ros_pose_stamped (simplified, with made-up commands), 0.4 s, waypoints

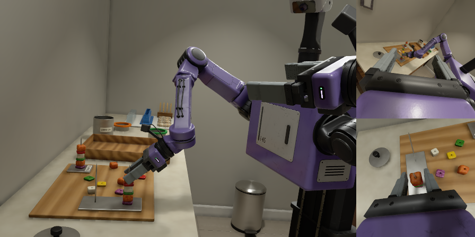R 557 -109 113, 73 -14 -66, -18 -98 1, 43. L 401 359 459, 34 -94 -9, -88 -35 33, 94. Base. Camera 711 815 481, -30 -94 -19, -95 29 8
right_pose: {position: {x: 0.5573, y: -0.1086, z: 0.1128}, orientation: {x: 0.908, y: -0.083, z: 0.408, w: 0.041}}
right_gripper: {position: 0.0434}
left_pose: {position: {x: 0.4009, y: 0.3592, z: 0.4591}, orientation: {x: 0.667, y: -0.317, z: 0.478, w: 0.476}}
left_gripper: {position: 0.0940}
base: {forward: 0.0000, left: 0.0000, turn_left: 0.000}

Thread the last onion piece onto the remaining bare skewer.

right_pose: {position: {x: 0.5319, y: -0.1061, z: 0.1278}, orientation: {x: 0.907, y: -0.083, z: 0.411, w: 0.039}}
left_pose: {position: {x: 0.4003, y: 0.3591, z: 0.4592}, orientation: {x: 0.667, y: -0.317, z: 0.478, w: 0.476}}
